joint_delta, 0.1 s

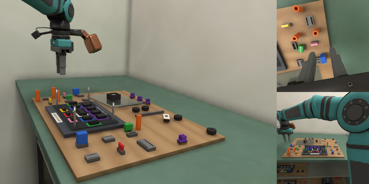R joints -68 12 90 0 78 46, 331 662 115, -1 0 -100, -36 93 0, 28. Camera 411 -262 256, 24 94 -23, 97 -23 5

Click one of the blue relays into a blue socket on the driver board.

R523522500498475443500
